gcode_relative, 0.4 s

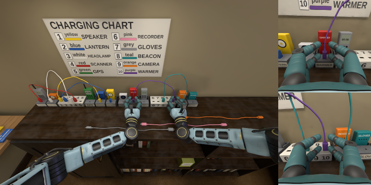R 604 -217 70, 100 0 1, 0 -100 -3, 15, tips 18 -16 131, 19 16 131, -19 16 131, -19 -16 131. L 600 36 73, 100 -1 3, -1 -100 1, 17, tips 19 17 131, 19 -17 131, -19 -17 131, -19 18 131. Base. Head 0 43. Camera 138 -1 572, 73 0 -68, 0 -100 0

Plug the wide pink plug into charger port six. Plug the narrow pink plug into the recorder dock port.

T1 G91 G1 X-69.1 Y-2.0 Z12.1 A-0.4 B4.9 C9.0 S16.1
T1 M100 (middle) 0.0 1.1 0.1
T2 G91 G1 X-65.8 Y23.0 Z11.2 A5.8 B1.7 C-11.1 S17.3
